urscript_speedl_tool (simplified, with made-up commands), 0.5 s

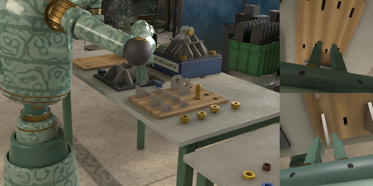R 17 468 1396, 1 100 0, 54 0 -84, 25. L -237 395 1955, 0 100 0, -54 0 84, 20. Base. Camera 1376, 1 35 94, 100 -2 0

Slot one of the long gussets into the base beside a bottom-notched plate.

right: speedl(in_tool([-0.002, 0.000, 0.059, 0.00, 0.00, -0.02]), a=5)
right: rq_move(196)
left: speedl(in_tool([0.000, 0.000, 0.000, 0.00, 0.00, 0.00]), a=5)
left: rq_move(210)
set_base([0.000, 0.000, 0.000])
